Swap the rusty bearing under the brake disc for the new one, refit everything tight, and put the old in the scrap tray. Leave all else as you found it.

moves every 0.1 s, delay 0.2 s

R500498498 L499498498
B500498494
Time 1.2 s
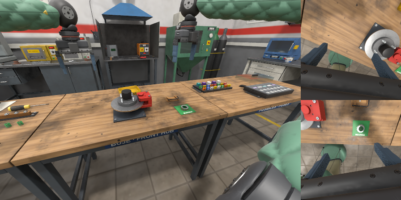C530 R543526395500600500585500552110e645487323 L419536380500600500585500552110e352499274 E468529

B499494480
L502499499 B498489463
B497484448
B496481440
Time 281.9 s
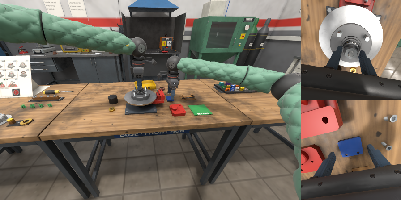C532 R536596415500600500491500600079e639546343 L485572399500600500501500400042e383492327 E494531

L500498498500500500460
L500498499500500500473
L500498499500504500500
L500498499500522500500
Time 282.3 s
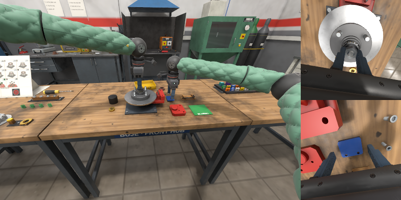C532 R536596415500600500491500600079e640546343 L485572399500600499501499400026e383492327 E494531

L500498499500541500500e497520510
L500498499500552499500
L500498499500554499500
L500498499500555499500e496524512
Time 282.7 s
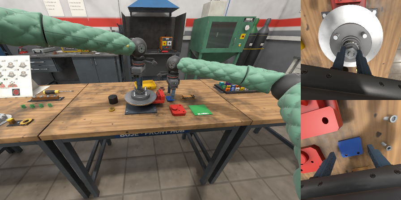C532 R536596415500600500491500600079e640546343 L485572399500600499471499404026e382495328 E494531

L500498499500554499500
L500498499500555499500
L500498499500554499500
L500498499500554499500e499522509
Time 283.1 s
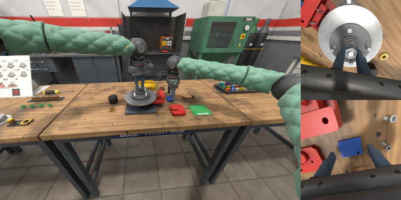C532 R536596415500600500491500600079e640546343 L485573399499600500413499452026e379503331 E494531

L500498499500554499500
L500498499500555499500
L499498499500554499500e500521509
L499498499500553499500
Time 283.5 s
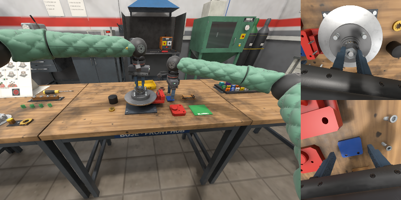C532 R536596415500600500491500600079e640546343 L485572399500600500404500527026e377510333 E494531

L499498499499553500500
L499498499499553500500e503518508
L500498499500554499500
L499498499500554499500
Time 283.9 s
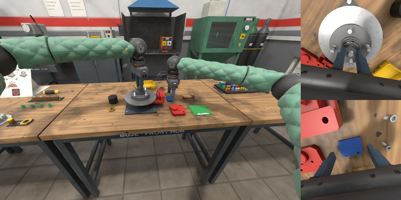C532 R536596415500600500491500600079e640546343 L485573399500600500451500587026e376517335 E494531

L499498499500553499500
L499498499500553499500e504515507
L499498499499554500500
L500498499499554500500
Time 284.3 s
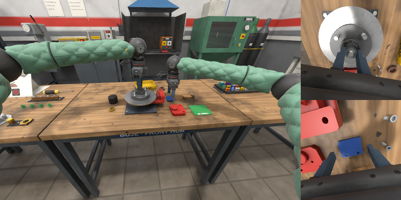C532 R536596415500600500491500600079e640546343 L485573399500600500527500596026e375523337 E494531

L500498499499554500500
L499498499500554500500e504514506
L499498499500551500500
L499498499499532500500
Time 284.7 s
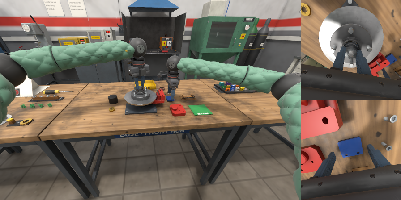C532 R536596415500600500491500600079e640546343 L485573399500600500586500551026e375528338 E494531

L500498499500513500500
hold
hold
hold
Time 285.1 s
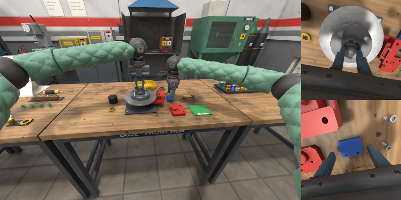C532 R536596415500600500491500600079e640546343 L485573399500600500600500507028e375530339 E494531

hold
L499498498500503500512
hold
hold
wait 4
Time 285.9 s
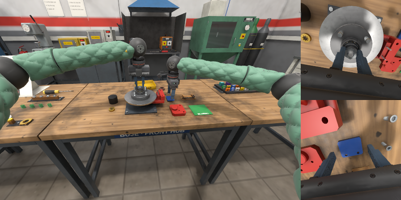C532 R536596415500600500491500600079e640546343 L485573399500600500600500507028e375530339 E494531

hold
hold
hold
L500493499
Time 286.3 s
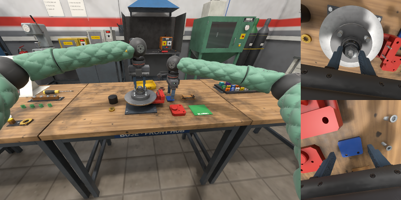C532 R536596415500600500491500600079e640546343 L485573399500600500600500504040e375530339 E494531

L499486499
L498479498
L494475497500501500513
L486480494500503500500
L476488492500504500500e485500491
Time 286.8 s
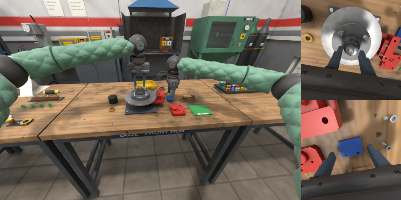C532 R536596415500600500491500600079e640546343 L485568399500600500600500504040e375528338 E494531

L466501489500506499500e474507486
L458510487500507499500
L455519485500507500500
L455524485500506500500
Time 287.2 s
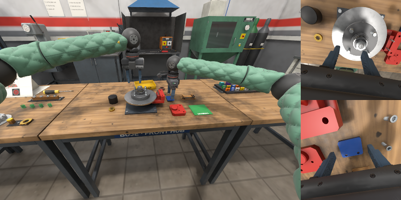C532 R536596415500600500491500600079e639546343 L476563396500600500600500498053e367527334 E494531

L458528485500506500500
L459532486500506500500e469523478
L463535488500506501500e474521480
L467536489500506500500e478521482
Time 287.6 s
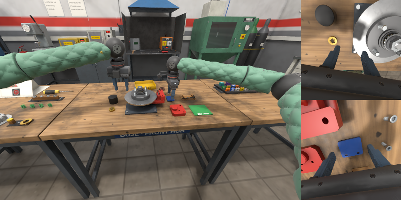C532 R536596415500600500491500600079e640546343 L458574391501600500599499488053e351535324 E494531

L476535491500505500500
L484530494500503500500
L492523496
L497514498500501500500
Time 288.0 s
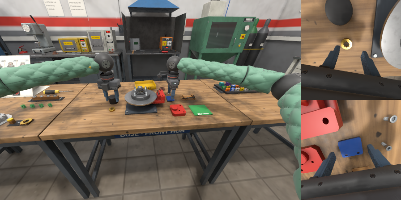C532 R536596415500600500491500600079e640546343 L444589387501600500598500480053e340543315 E494531

L500507499
hold
hold
hold
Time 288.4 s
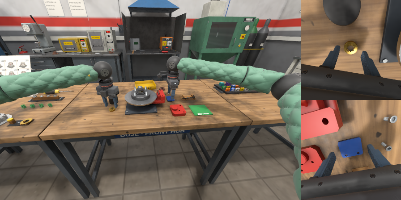C532 R536596415500600500491500600079e640546343 L442597386500600500598500478053e338547313 E494531

hold
hold
L501498499
hold
L501498499
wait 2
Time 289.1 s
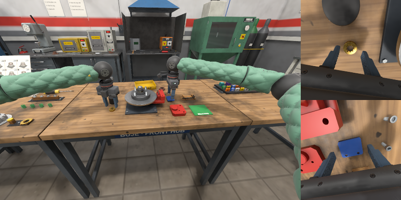C532 R536596415500600500491500600079e640546343 L442597386500600500598500478053e339547313 E494531

L499502499
L498506499499500501500
L498509499
L500510499
L500510499
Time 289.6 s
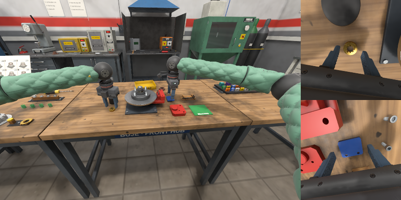C532 R536596415500600500491500600079e640546343 L442598386500600500598500478053e339548313 E494531

L500508499
hold
hold
L500498499501500500460
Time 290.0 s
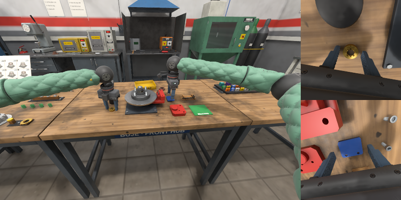C532 R536596415500600500491500600079e640546343 L442603386500600499598500478053e339550314 E494531

L500499499500500500460
L500499499500500500460
L500499499500500500490
L500499499500500500490
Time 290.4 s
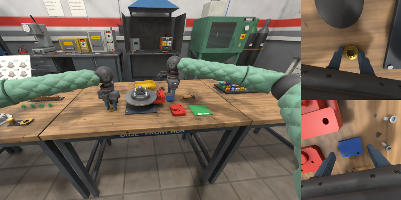C532 R536596415500600500491500600079e640546343 L442603386499600500598500478036e339550314 E494531

L500499499500500500490
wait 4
L500493499
L501486499
L503475500
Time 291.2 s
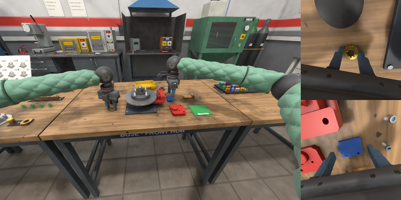C532 R536596415500600500491500600079e640546343 L442603386499600500598500478035e339550314 E494531

L506467501e508485507
L515461503500499500500
L524457506500498500500
L533458509500498500500
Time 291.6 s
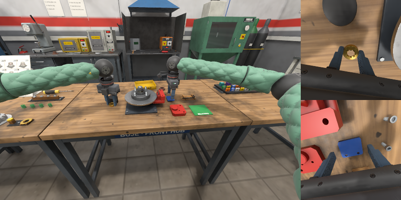C532 R536596415500600500491500600079e640546343 L444592387500600500598500478035e340545314 E494531

L538461511500498500500
L541467512501498500500e537483529
L544469513501498499500e540483529
L545474513500498499500e541486528
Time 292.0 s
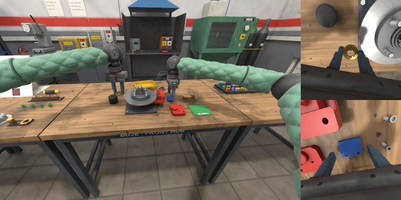C532 R536596415500600500491500600079e640546343 L458576391500600499598500481035e350537323 E494531

L546478513500497500500
L541485512
L534490510501498500500
L523497507
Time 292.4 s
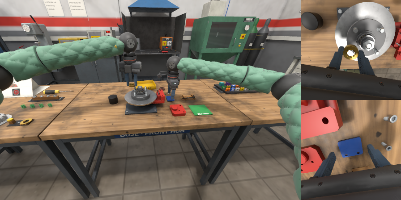C532 R536596415500600500491500600079e640546343 L477566397499600499599500485035e366529333 E494531

L512501503501499499500
L505502500
hold
hold
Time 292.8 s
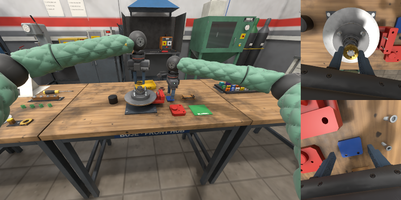C532 R536596415500600500491500600079e640546343 L485566399500600500599500487035e375528339 E494531

L499499499
hold
hold
L498498499
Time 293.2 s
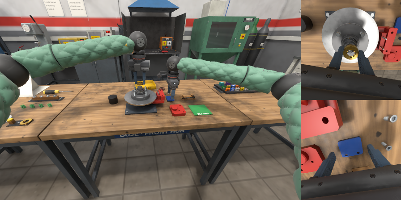C532 R536596415500600500491500600079e640546343 L486566399500600500599500487035e376528339 E494531

L497499498
hold
hold
L500498499
hold
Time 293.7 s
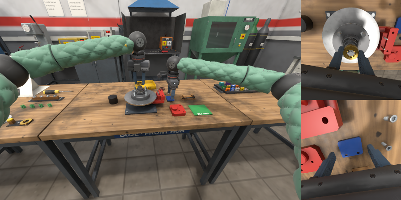C532 R536596415500600500491500600079e640546343 L485566399500600500599500487035e375528339 E494531

L499500499
L498504498
L498507498
L499508499
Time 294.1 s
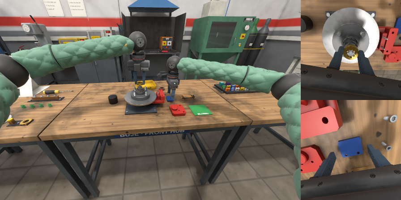C532 R536596415500600500491500600079e640546343 L485566399500600500599500487035e375529339 E494531

L500508499
L500508499
L499505499
L499502499
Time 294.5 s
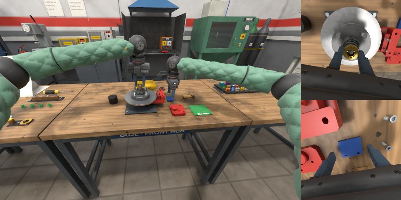C532 R536596415500600500491500600079e640546343 L485570399500600500599500487035e375531339 E494531

L499499499500500500500
hold
hold
L499499499500500500514
hold
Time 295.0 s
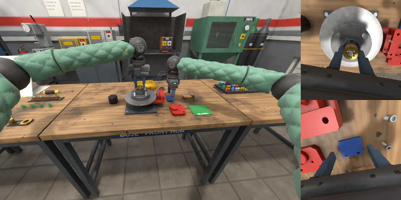C532 R536596415500600500491500600079e640546343 L485572399500600500599500487035e375531339 E494531

hold
hold
hold
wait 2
L499493498
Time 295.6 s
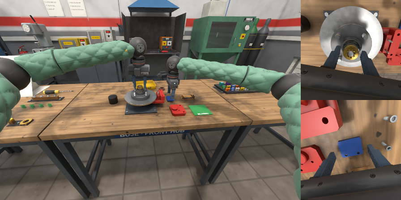C532 R536596415500600500491500600079e640546343 L485572399500600500599500487049e375531339 E494531

L499486499e504495501
L496481499
L491480500500499500527
L480487502
L468495505500498500500
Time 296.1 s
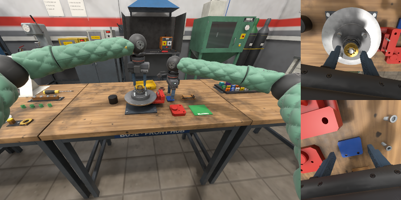C532 R536596415500600500491500600079e640546343 L485568399500600500599500487049e375529339 E494531

L457505507500498500500
L450512508500497500500
L449518508e471517484
L449521508500498500500e472516483
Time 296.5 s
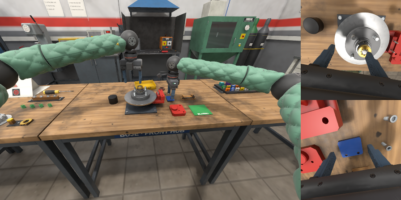C532 R536596415500600500491500600079e640546343 L472565402500600500599500489076e367529334 E494531

L451524507500498500500e474519484
L453526507500497500500e476521485
L462526506e483518489
L471525504500498500500
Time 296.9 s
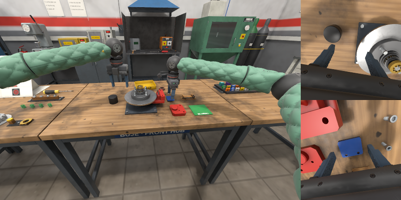C532 R536596415500600500491500600079e640546343 L452574406500600500600500492076e354535326 E494531

L482520502
L490514501
L497507500
hold
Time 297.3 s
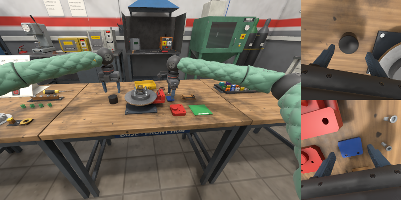C532 R536595415500600500491500600079e640546343 L439585408501600499600499495076e348541321 E494531

hold
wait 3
L501498499
hold
hold
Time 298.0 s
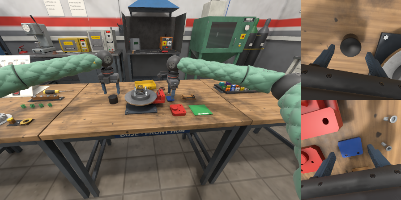C532 R536595415500600500491500600079e640546343 L438587408500600500600500495076e347542321 E494531

hold
L500503498501500500500
L499508498
L499516498
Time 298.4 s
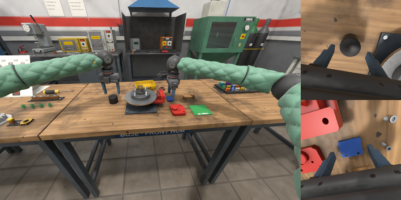C532 R536595415500600500491500600079e640546343 L439587408500600500600500495076e347542321 E494531

L499520499
L499521499
L500517499500501500500
L500512499
